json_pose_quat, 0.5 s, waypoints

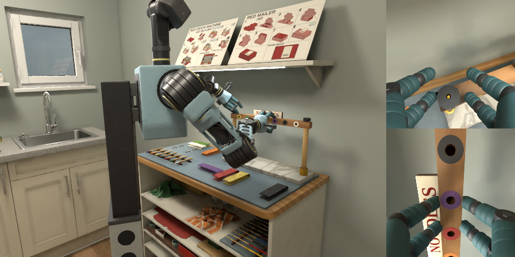R 600 184 1146, 87 50 1, 1 0 -100, 21, tips 19 -18 131, 19 19 131, -19 19 131, -19 -18 130. L 517 401 1187, 75 7 -66, 9 -100 0, 38, tips 19 27 131, 19 -27 131, -19 -27 131, -19 27 131. Base. Camera -85 -911 1368, 25 95 -20, 96 -26 -2
{"right": {"position": [0.600, 0.184, 1.146], "rotation": [0.615, -0.610, 0.350, -0.357], "gripper": 0.021, "thumb": [0.019, -0.018, 0.131], "index": [0.019, 0.019, 0.131], "middle": [-0.019, 0.019, 0.131], "ring": [-0.019, -0.018, 0.130]}, "left": {"position": [0.517, 0.401, 1.187], "rotation": [0.021, -0.909, -0.042, -0.415], "gripper": 0.038, "thumb": [0.019, 0.027, 0.131], "index": [0.019, -0.027, 0.131], "middle": [-0.019, -0.027, 0.131], "ring": [-0.019, 0.027, 0.131]}, "base": [0.000, 0.000, 0.000]}

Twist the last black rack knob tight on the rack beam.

{"right": {"position": [0.601, 0.184, 1.142], "rotation": [0.614, -0.612, 0.350, -0.355], "gripper": 0.006, "thumb": [0.019, 0.014, 0.113], "index": [0.020, -0.025, 0.100], "middle": [-0.019, -0.025, 0.100], "ring": [-0.018, 0.028, 0.093]}, "left": {"position": [0.519, 0.404, 1.188], "rotation": [0.065, -0.897, -0.137, -0.416], "gripper": 0.000, "thumb": [0.019, -0.004, 0.118], "index": [0.019, 0.016, 0.110], "middle": [-0.019, 0.021, 0.102], "ring": [-0.019, -0.020, 0.103]}}
